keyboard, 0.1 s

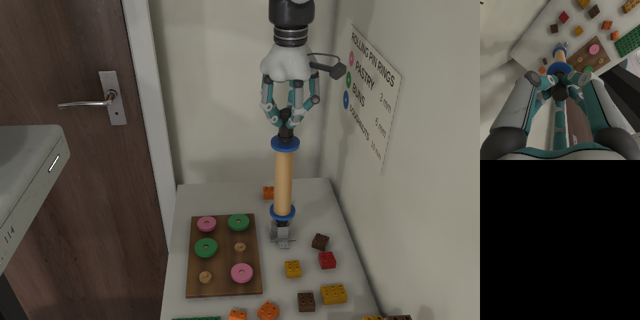R 82 382 701, 0 100 0, -100 0 5, 23, tips 0 -19 147, 19 -7 147, 12 16 147, -11 15 146, -18 -6 146. Base. Camera 1444, -2 57 82, 100 3 0

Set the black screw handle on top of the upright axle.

> f2 x15
